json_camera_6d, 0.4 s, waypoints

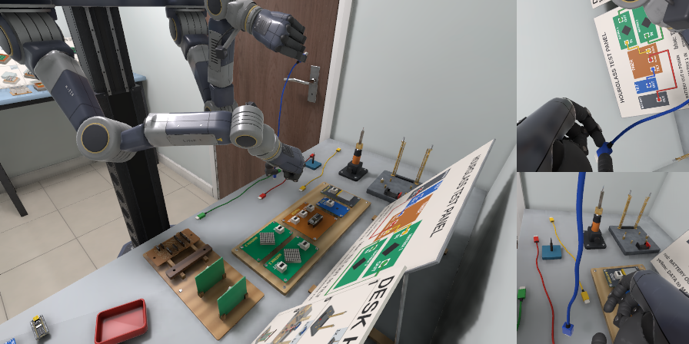R 67 6 746, -9 58 81, 98 -10 18, 14, tips 17 26 107, 17 68 107, 6 43 74, -10 40 66, -22 39 60. L 110 -268 638, 86 32 40, -20 -52 83, 2, tips 18 -34 107, 19 -58 108, 6 -45 62, -10 -43 56, -22 -42 51. Base. Camera 491, 1 -85 -53
{"right": {"position": [0.067, 0.006, 0.746], "rotation": [-0.184, -0.809, 0.559, 0.979, -0.098, 0.180], "gripper": 0.014, "thumb": [0.017, 0.026, 0.107], "index": [0.017, 0.068, 0.107], "middle": [0.006, 0.043, 0.074], "ring": [-0.010, 0.040, 0.066], "little": [-0.022, 0.039, 0.060]}, "left": {"position": [0.110, -0.268, 0.638], "rotation": [-0.469, 0.796, 0.383, -0.196, -0.517, 0.833], "gripper": 0.002, "thumb": [0.018, -0.034, 0.107], "index": [0.019, -0.058, 0.108], "middle": [0.006, -0.045, 0.062], "ring": [-0.010, -0.043, 0.056], "little": [-0.022, -0.042, 0.051]}, "base": [0.000, 0.000, 0.000]}

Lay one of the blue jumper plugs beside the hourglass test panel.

{"right": {"position": [0.064, 0.008, 0.751], "rotation": [-0.184, -0.809, 0.559, 0.979, -0.098, 0.180], "gripper": 0.014, "thumb": [0.018, 0.026, 0.106], "index": [0.017, 0.068, 0.107], "middle": [0.006, 0.043, 0.074], "ring": [-0.010, 0.040, 0.066], "little": [-0.021, 0.039, 0.060]}, "left": {"position": [0.110, -0.268, 0.638], "rotation": [-0.469, 0.798, 0.379, -0.204, -0.516, 0.832], "gripper": 0.000, "thumb": [0.019, -0.045, 0.101], "index": [0.020, -0.049, 0.103], "middle": [0.006, -0.045, 0.063], "ring": [-0.010, -0.043, 0.056], "little": [-0.021, -0.041, 0.051]}, "base": [0.000, 0.000, 0.000]}
